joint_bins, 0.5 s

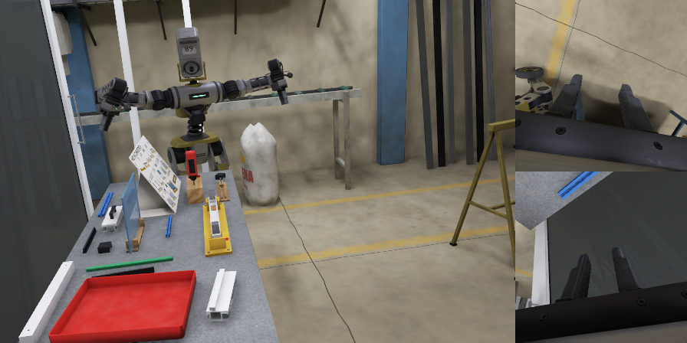R joints 138 76 -122 90 -107 113 -51, 375 -562 1079, -8 -46 -88, 82 -54 20, 30. L joints 131 84 -105 118 92 -105 -68, 364 402 1063, 21 14 -97, 97 -19 18, 50. Torso joints 376. Base. Camera 2428 -784 1436, -86 41 -31, 45 89 -8

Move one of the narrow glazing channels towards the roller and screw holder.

98 112 130 74 150 109 158 69 128 128 128 128 128 128 128 115 128 128 128 128
